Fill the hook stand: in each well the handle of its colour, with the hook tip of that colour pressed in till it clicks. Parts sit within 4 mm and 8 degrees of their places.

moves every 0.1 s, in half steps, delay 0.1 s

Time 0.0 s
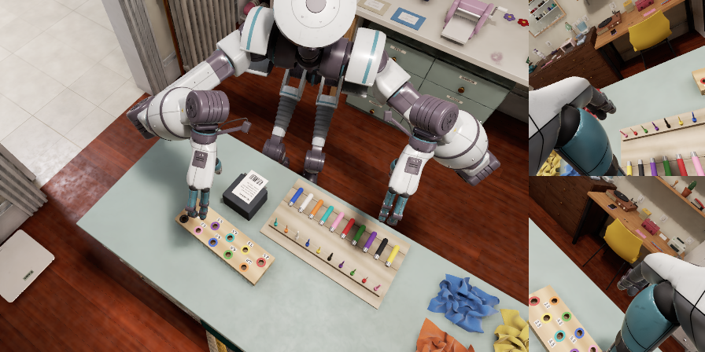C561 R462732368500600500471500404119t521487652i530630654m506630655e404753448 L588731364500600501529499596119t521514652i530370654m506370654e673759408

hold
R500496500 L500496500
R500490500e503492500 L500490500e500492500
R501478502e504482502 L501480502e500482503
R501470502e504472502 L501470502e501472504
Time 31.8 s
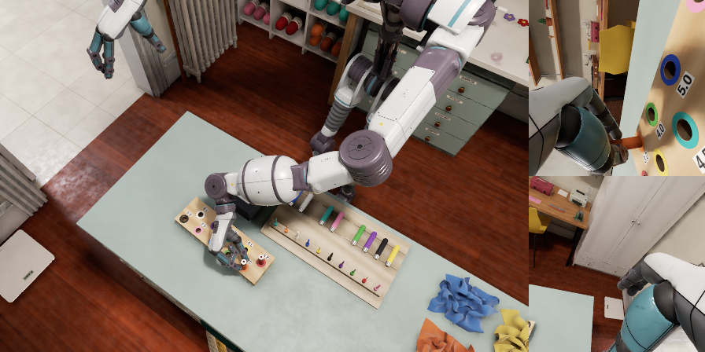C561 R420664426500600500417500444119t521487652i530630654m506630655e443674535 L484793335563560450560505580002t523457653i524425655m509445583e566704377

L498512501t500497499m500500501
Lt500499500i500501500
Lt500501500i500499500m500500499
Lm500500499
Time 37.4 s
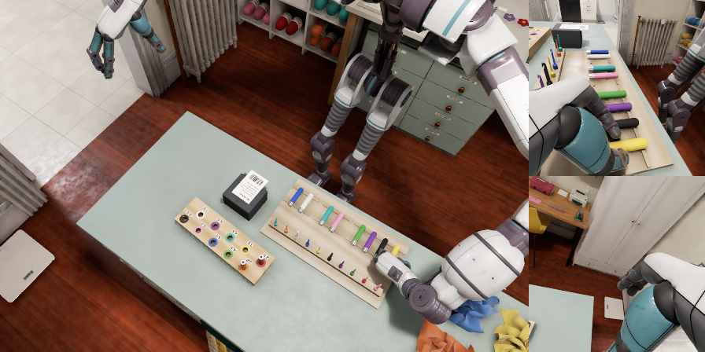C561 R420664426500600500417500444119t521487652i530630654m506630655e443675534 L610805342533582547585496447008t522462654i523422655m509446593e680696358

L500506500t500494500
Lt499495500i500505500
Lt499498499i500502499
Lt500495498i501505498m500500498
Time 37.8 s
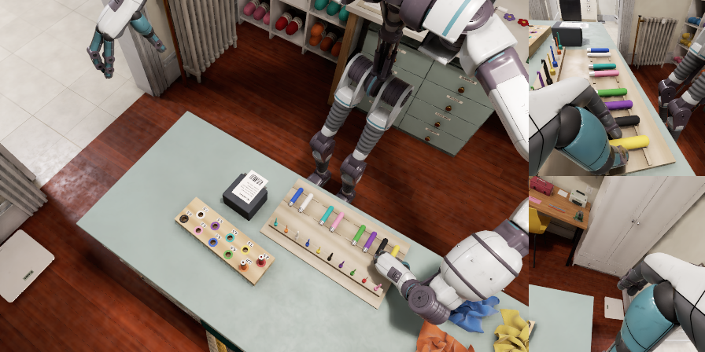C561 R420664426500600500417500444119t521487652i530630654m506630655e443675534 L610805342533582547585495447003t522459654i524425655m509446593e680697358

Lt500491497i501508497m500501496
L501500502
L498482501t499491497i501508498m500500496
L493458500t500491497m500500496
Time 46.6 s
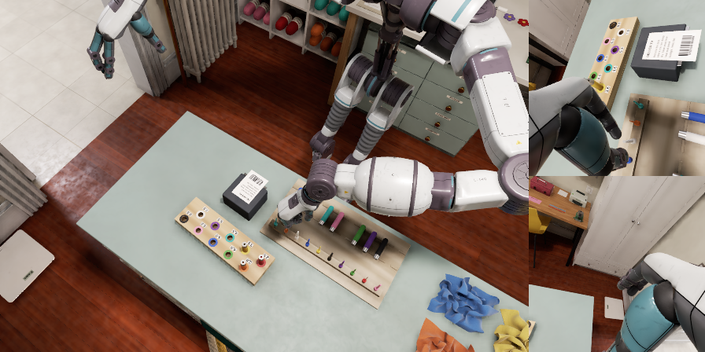C561 R420664426500600500417500444119t521487652i530630654m506630655e443674535 L538774363533594505594467507008t521462653i524422655m509446593e654683349

L586524487546532510500
L583528487546534510500
L582532485544534509500
L580536486544532509500
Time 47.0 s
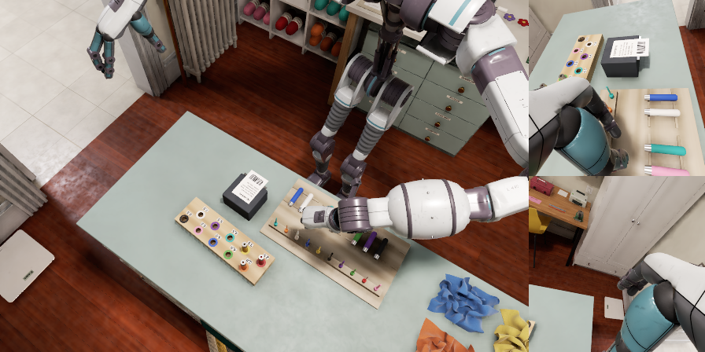C561 R420664426500600500417500444119t521487652i530630654m506630655e443674535 L553779362530593523594475478008t521462653i524422655m509446593e668688353

L583542487542530508500
L589550487539528508500e513536510
L593560489532524506500e512532509
L588564493525518503500e512530509
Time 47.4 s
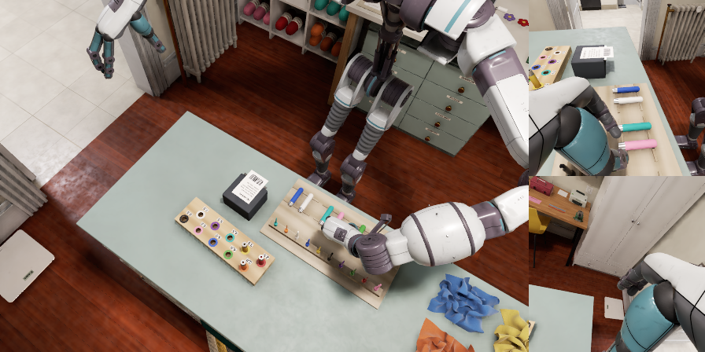C561 R420664426500600500417500444119t521487652i530630654m506630655e443674535 L570787361531586541588490454008t521462653i524422655m509446593e673695355

L568558496516510501500
L542542498
L519524498502502499500
hold
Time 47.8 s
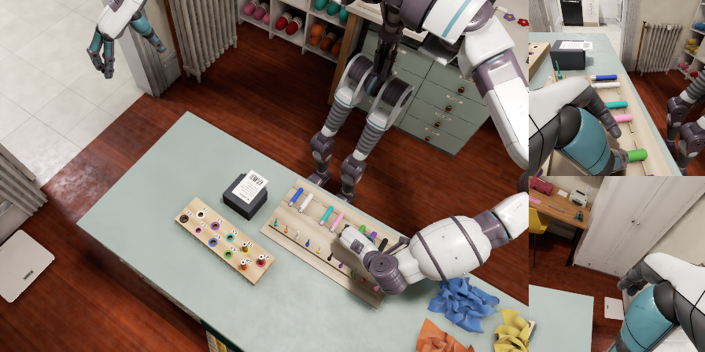C561 R420664425500600500417500444119t521487652i530630654m506630655e443675534 L583797360533582547585496448008t521462653i524422655m509446593e674699356

hold
L500500500
hold
hold
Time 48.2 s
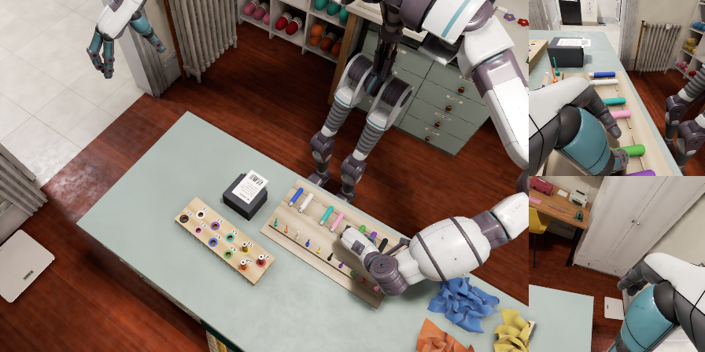C561 R420664426500600500417500444119t521487652i530630654m506630655e443675534 L583798360533582547585496447008t521462653i524422655m509446593e674699356

L501510502
L501520502
L500528503
L498528501
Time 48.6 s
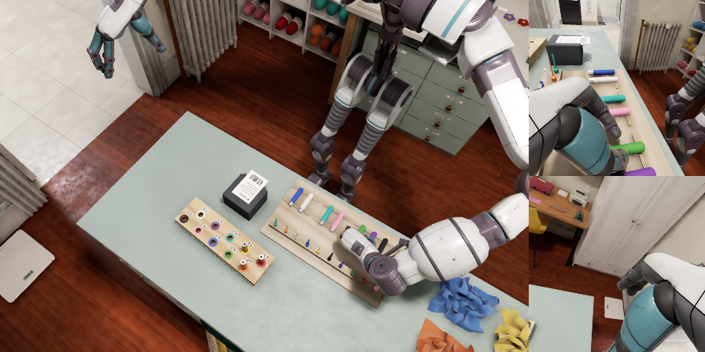C561 R420664426500600500417500444119t521487652i530630654m506630655e443675534 L583802361533582547585496447008t521462653i524422655m509446593e673701357

L500524500
L502520499i500501500
L500512500t500497500i500504500
L498506501
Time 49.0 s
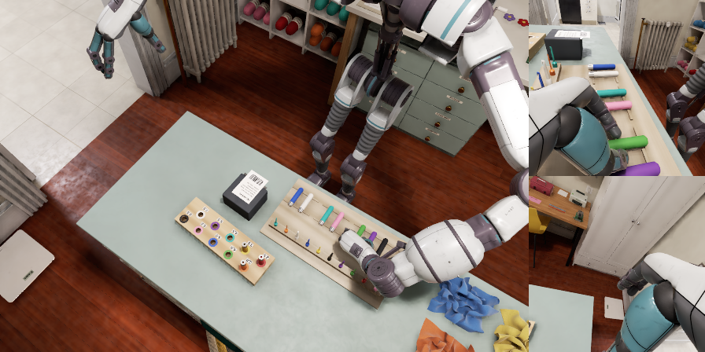C561 R420664426500600500417500444119t521487652i530630654m506630655e443675534 L583805360533582547585496447007t522462653i524423655m509446593e672703357

Li500504500
Lt500497500i501505500
Lt499502500i500503500
Lt500498500i501503499m500500499
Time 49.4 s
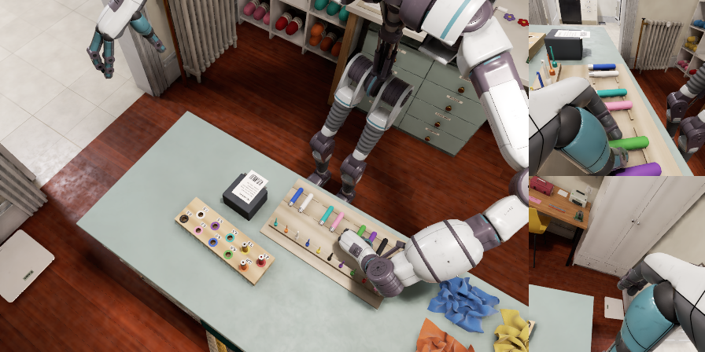C561 R420664426500600500417500444119t521487652i530630654m506630655e443675534 L583805361533582547585496447004t522460653i524426655m509446593e672703357

L502500499t500494499i501506498m500500496
L502480499t500491498i501508497
L497454500m500500496e513472497
L476424495496498501500t501493498i501506498m500500496
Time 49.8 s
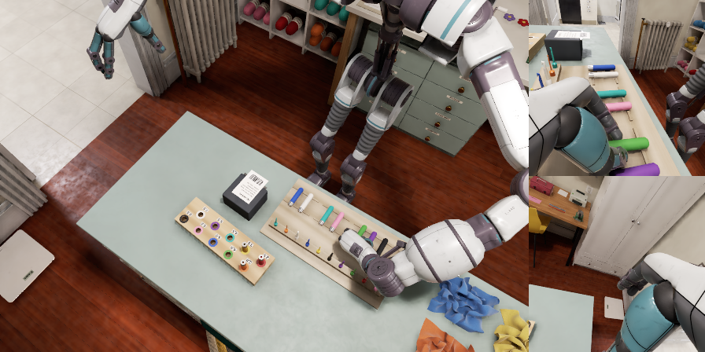C561 R420664425500600500417500444119t521487652i530630654m506630655e443675534 L583801360533582547585496447002t521459653i524428654m509446589e673701356

L455412494492496499500t501496499i500503500m500500496
L436414492486490498500t502495499m500500496
L423420488478484497500m500500497
L419430486470480498500t501496499e489458489
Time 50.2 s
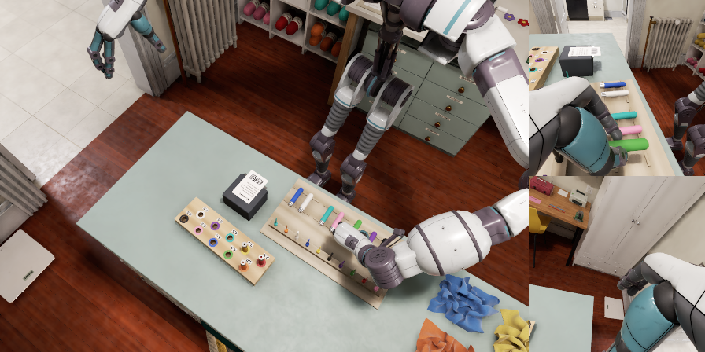C561 R420664426500600500417500444119t521487652i530630654m506630655e443675534 L568782358531587538589488456002t522459653i524427655m509445584e673694355

L421442490465476497500i501505498e489454489
L423452491459472496500t501495499i501506498
L422456494458472497500t501494499i501506498m500499498
L421460492456472498500t501493498i501506498m500499497
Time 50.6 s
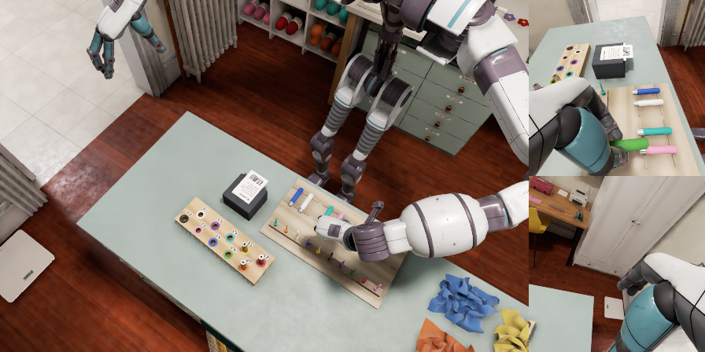C561 R420664426500600500417500444119t521487652i530630654m506630655e443675534 L552772355528594518595476479003t522459653i524427655m509445582e669685352

L420466494456472496500t501492498i501507498
L417472493456472496500t501491497i501508497m500500498
L414474493455472497500m500500498e425474484
L416478492455472497500i501509498e411478485
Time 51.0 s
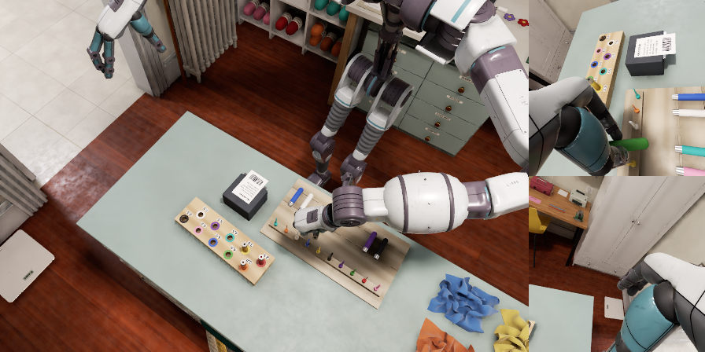C561 R420664426500600500417500444119t521487652i530630654m506630655e443675534 L535766352530595495595470507002t522458653i524427655m509444579e657680349

L414482493455472497500e397484488
L412490494455472497500e384494493
L408492492455472497500e373498499
L408498492455472497500e362502508
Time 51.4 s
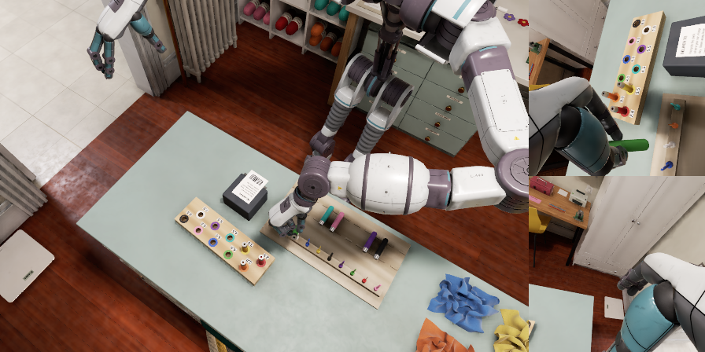C561 R420664426500600500417500444119t521487652i530630654m506630655e443674534 L517763349536590474590474535002t521458653i524428655m509445579e634677348

L410504494455472494500e354508516
L410508494455472494500e348510528
L408512495455472494500
L408520495455474494500
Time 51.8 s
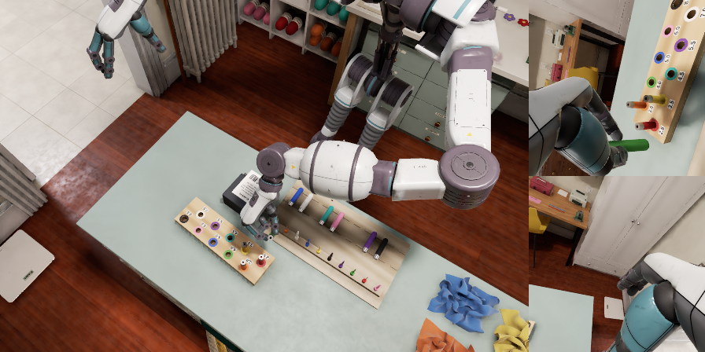C561 R420664426500600500417500444119t521487652i530630654m506630655e443674534 L498764347546578457580486559002t522458653i524428655m509445579e604679353

L406530496455474494500
L404542496459476496500
L401552496464480495500e355550591
L411566495474486495500e375556593
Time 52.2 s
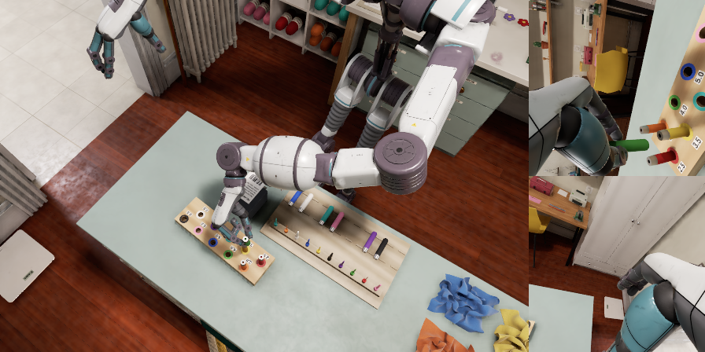C561 R420664425500600500417500444119t521487652i530630654m506630655e443675534 L479772345556563447568501573002t522458653i524428655m509445579e573688368

L426574499482490496500e401562588
L454570500489496499500e440556563
L478556501e471542538
L496532498e494520515
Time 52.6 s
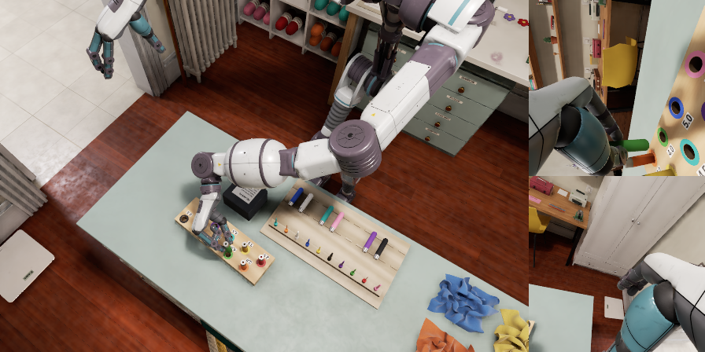C561 R420664426500600500417500444119t521487652i530630654m506630655e443675534 L470783345559559445566504575002t522458653i524428655m509445579e558699382

hold
Lt502493498i501507497
Lt502496499i501504498
Lt502497500m500500502
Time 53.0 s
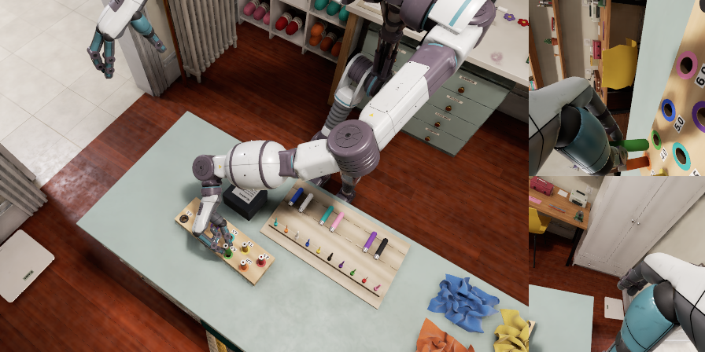C561 R420664426500600500417500444119t521487652i530630654m506630655e443675534 L470785345558559444566505575002t522459653i524428655m509445579e558700383

Li500504499m500500503
Lt500496499m500501504
Li500503499
L501502502
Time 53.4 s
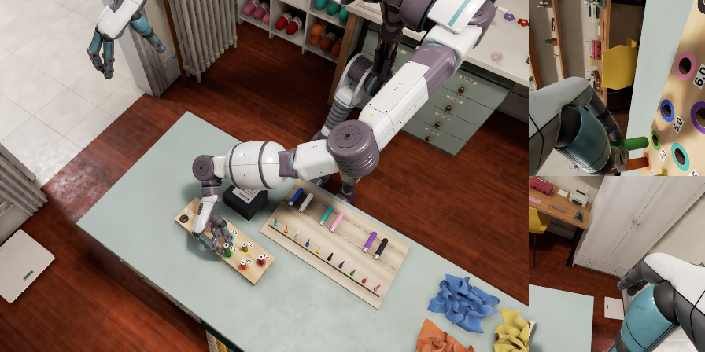C561 R420664426500600500417500444119t521487652i530630654m506630655e443675534 L470785345558559444566505575002t522459653i524427655m509445583e559700383

L500508500
L498512501
L499514498
L500516500
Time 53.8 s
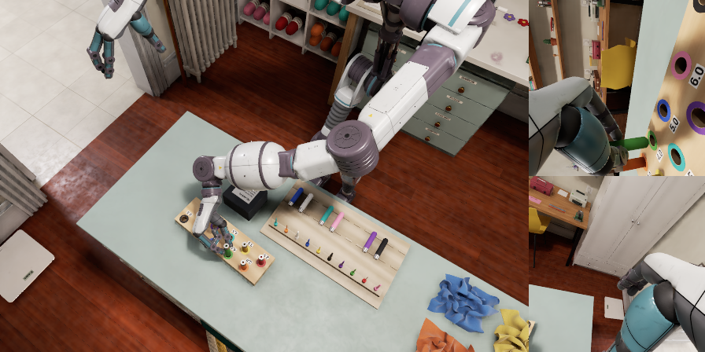C561 R420664426500600500417500444119t521487652i530630654m506630655e443675534 L470787345558559444566505575002t522459653i524427655m509445583e558701384

L500516500
L498514501
L500508500
hold
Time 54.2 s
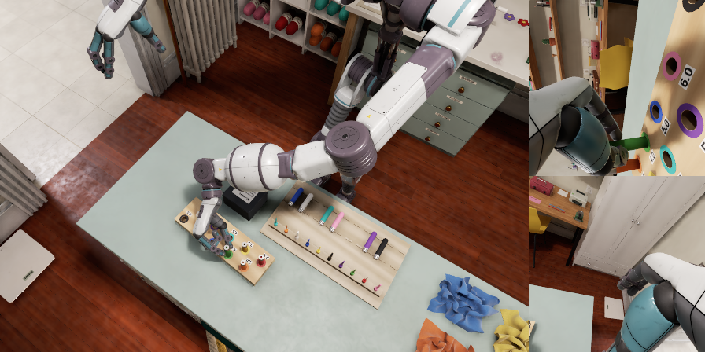C561 R420664426500600500417500444119t521487652i530630654m506630655e443674534 L470790345558559444566505575002t522459653i524427655m509445583e558703385

hold
hold
L500508500
L500516500
L500522500
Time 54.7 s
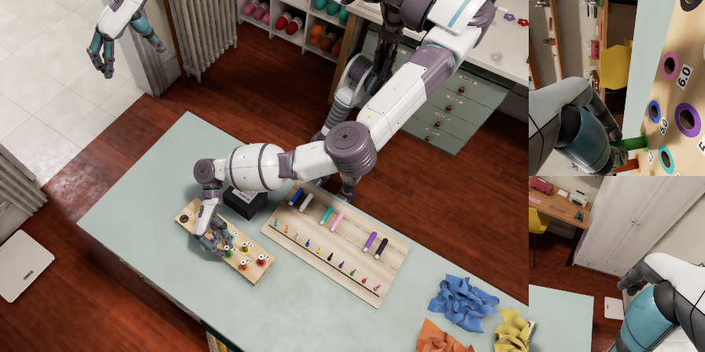C561 R420664426500600500417500444119t521487652i530630654m506630655e443675534 L470791345558559444566505575002t522459653i524427655m509445583e558705385

L498520501
L498516501
L500510500t500497499
L500504500t500499500i500501500
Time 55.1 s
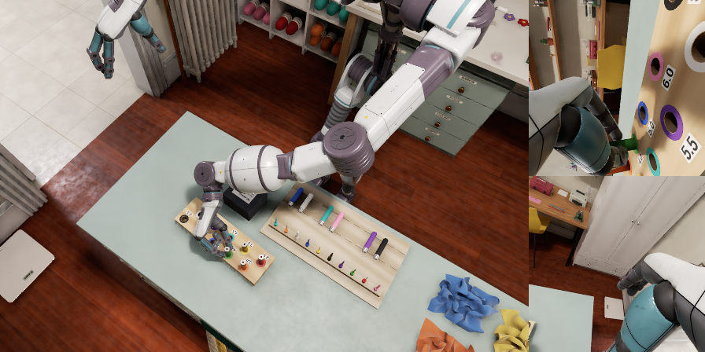C561 R420664426500600500417500444119t521487652i530630654m506630655e443675534 L470795345558559444566505575002t522459653i524427655m509445583e557707387

Lt500501500i500499500
hold
Lt500501500i500499500
Li500499500
Lt500503500i499496500
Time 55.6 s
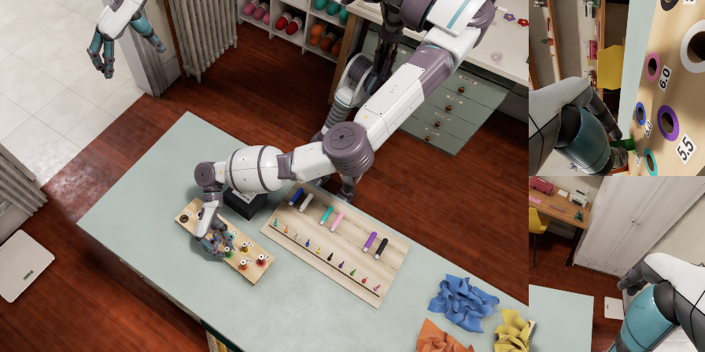C561 R420664426500600500417500444119t521487652i530630654m506630655e443675534 L470795346558559444566505575004t522460653i524425655m509445583e557707387

Lt500507500i499492500m500500503
Lm500500506
Lt500504500m500500506
L498500501i500498500m500500506
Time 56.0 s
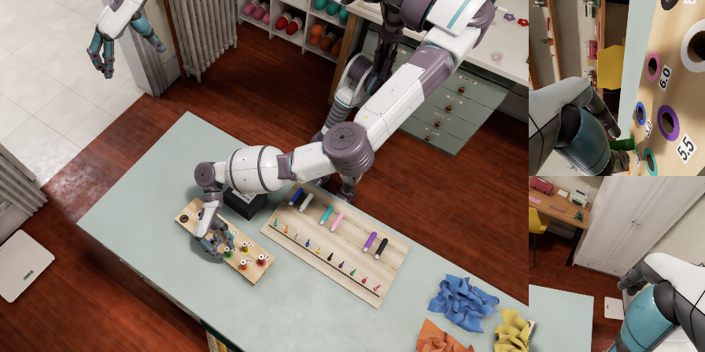C561 R420664426500600500417500444119t521487652i530630654m506630655e443675534 L470795346558559444566505575014t522467653i523418655m509446587e557707387

L490492507m500500503
L483482518m500500503
L480464530503502500500e488474501
L488450540506504501500e499460486
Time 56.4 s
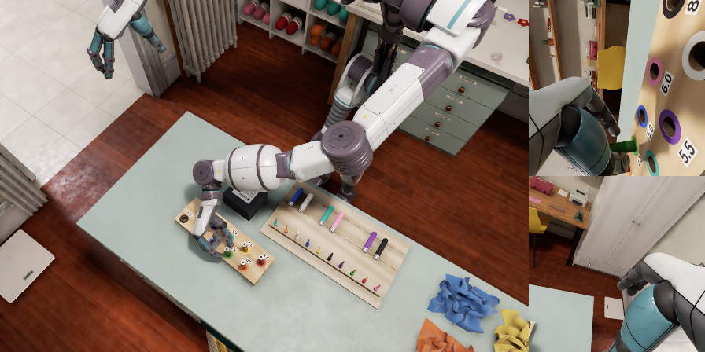C561 R420664426500600500417500444119t521487652i530630654m506630655e443675534 L467792349558560445567504574015t522467653i523417655m509446593e556705388

L512436541514510502500
L542434541524514502500t500499500i500502500
L566436533532520503500t500496500i500505500
L578444529538524504500e615446404
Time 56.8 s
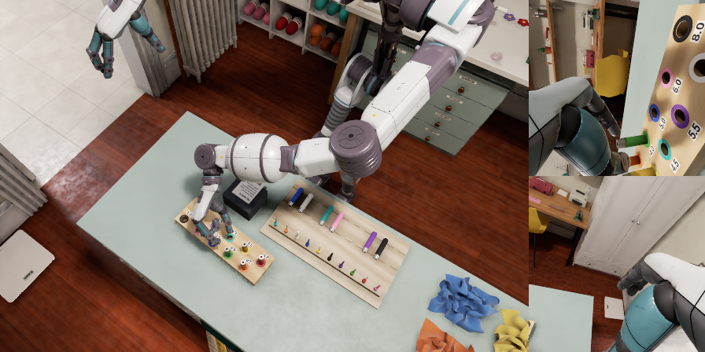C561 R420664426500600500417500444119t521487652i530630654m506630655e443674535 L471780357552567447573497568014t522467653i523418655m509446593e568694373

L583456522545526503500t500499500i500501500e627454410
L581464521547528502500t500497499i501504499m500500499e634466422
L582472518548528503500t499500500i500501500m499500500e640478433
L583480517548528503500t500501500e641486444
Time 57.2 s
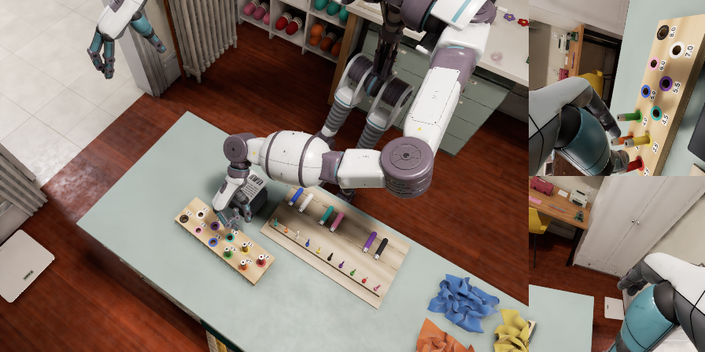C561 R420664426500600500417500444119t521487652i530630654m506630655e443675535 L488773362541582459585481549008t522463652i524423654m509446592e595686357

L585486513548528503500t500498500i500503500m500500499e640492456
L585492513550530502500t501493499i501507498m500500496e637498468
L585498513551530504500t500499500i500499500m500500501e631504477
L585506513549530505500m500500502e625508485
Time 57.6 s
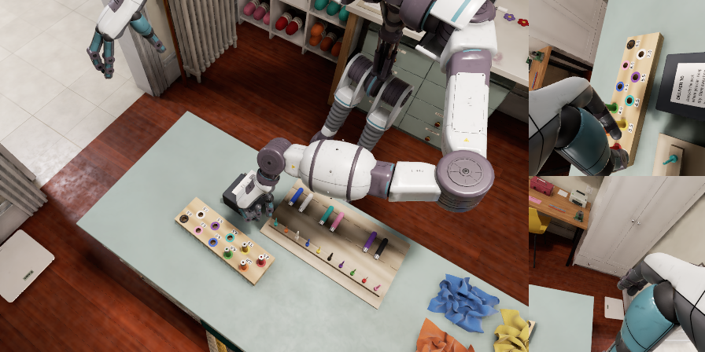C561 R420664426500600500417500444119t521487652i530630654m506630655e443674535 L506771367532593484594471517003t522459652i524427654m508446590e622685350

L584516511549530505500t499503501
L580518509549528505500
L579522510550528502500
L579528510548530503500
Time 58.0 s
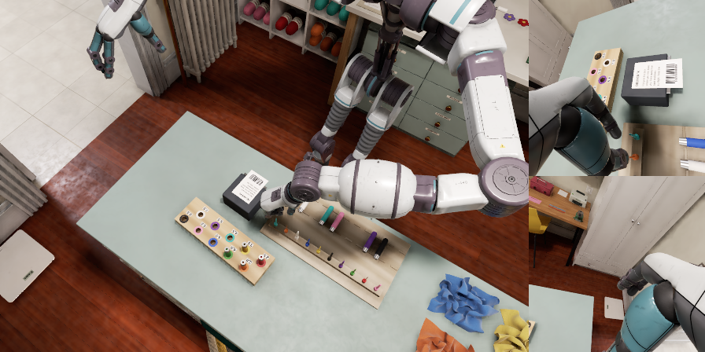C561 R420664426500600500417500444119t521487652i530630654m506630655e443675535 L521774370528596506596473491008t521462653i524422655m508446593e643689349

L577534509549530505500
L574542508549530505500
L574548511546528505500
L577556512542526503500
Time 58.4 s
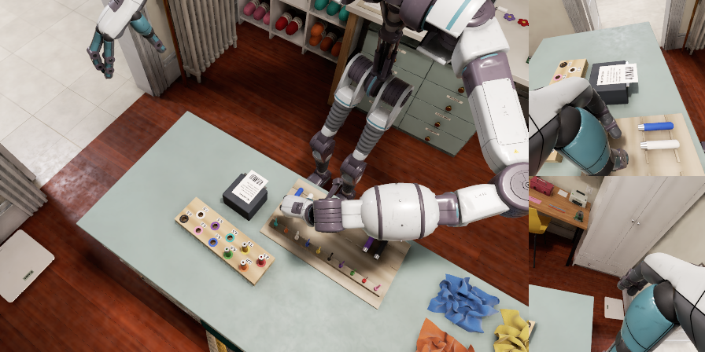C561 R420664426500600500417500444119t521487652i530630654m506630655e443675535 L537781374529591530591483463008t521463653i524422655m509446593e653699352

L581564514536522500500e525544516
L578570516528516501500e524538515
L559562515516510501500
L539548511507504500500
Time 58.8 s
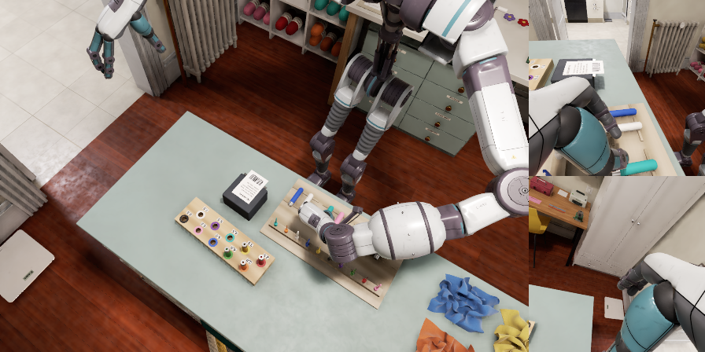C561 R420664426500600500417500444119t521487652i530630654m506630655e443675534 L553793378532583546586495448008t521463653i524422655m509446593e659707355

L518524504
hold
hold
hold
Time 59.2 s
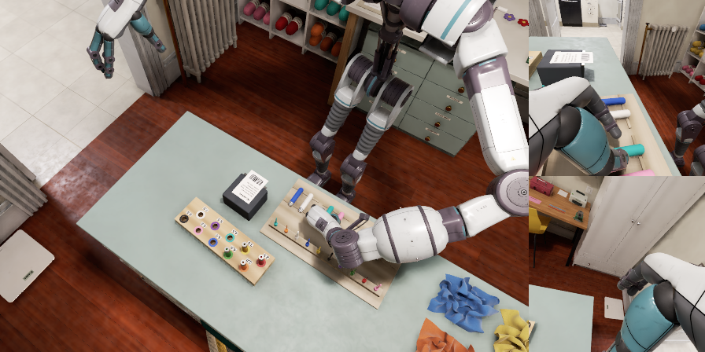C561 R420664426500600500417500444119t521487652i530630654m506630655e443675534 L556798379533582547585496448008t521463653i524422655m508446593e660708355

hold
L498510501
L498520501
L498528501
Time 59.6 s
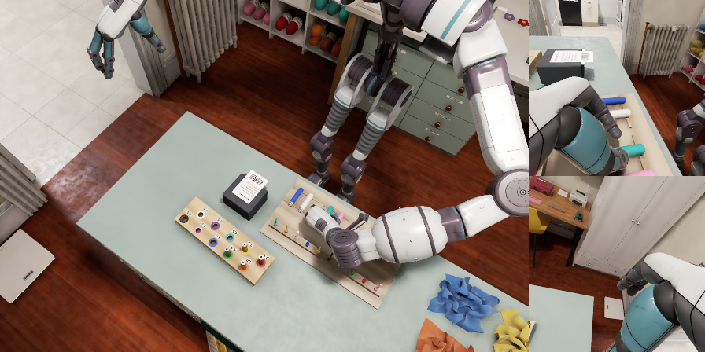C561 R420664426500600500417500444119t521487652i530630654m506630655e443675534 L556801379533582547585496448008t521463653i524422655m509446593e659709356

L499530498
L500526500
L500520500t500498500i500501500
L500512500t500494500i500504500
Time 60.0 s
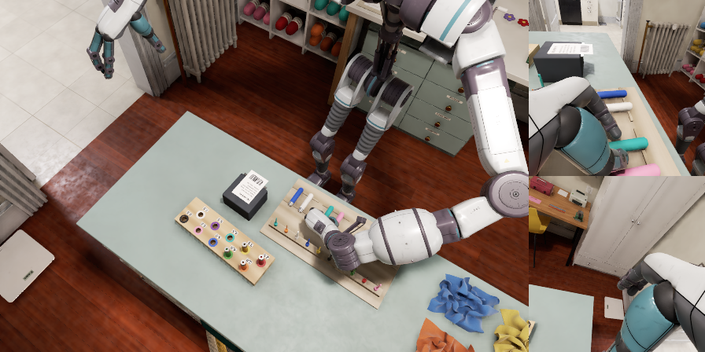C561 R420664426500600500417500444119t521487652i530630654m506630655e443675534 L556805379533582547585496447008t521462653i524422655m508446593e657712356

hold
Lt500495500i501505500
Lt499498499i500502499
Lt500495498i501505498m500500498
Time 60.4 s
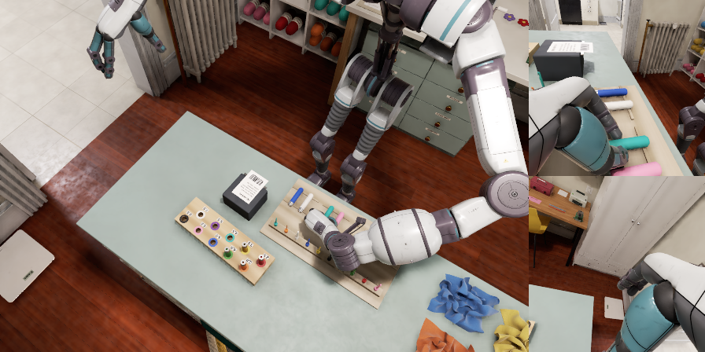C561 R420664426500600500417500444119t521487652i530630654m506630655e443675534 L556805379533582547585496447004t522460654i524426655m508446593e657712356

L501504502t500491497i501508497m500501496
L500500500t500489497
L498482501t500490497m500500496e502486496
L494458502m500500496e505476494
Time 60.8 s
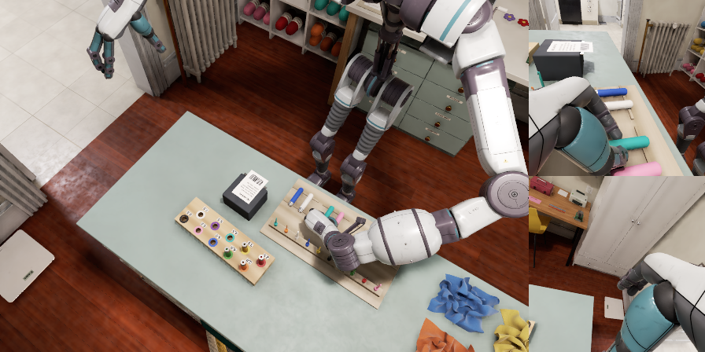C561 R420664426500600500417500444119t521487652i530630654m506630655e443675534 L556803379533582547585496447001t521458653i524426654m509446588e657712356

L472438504496498501500t501494498i501504499m500500496e499470488
L450432511490494497500t501497499i500502499m500500496e487470487
L431438512479484496500t501496499i500503499m500500497e481462485
L422442507466476496500m500499498
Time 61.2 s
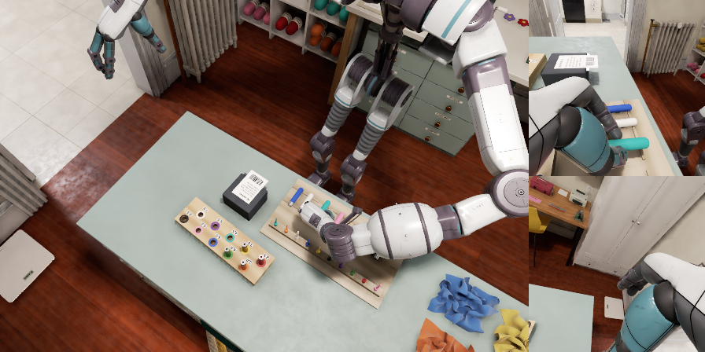C561 R420664426500600500417500444119t521487652i530630654m506630655e443675534 L545790380531586540589488455002t521458653i524426654m509446583e655705353

L425456504459472496500
L431468505454468495500t501495499i501505499
L434474503451466495500t501494499m500500499
L433476498449466496500t501493499i501506499m500499498
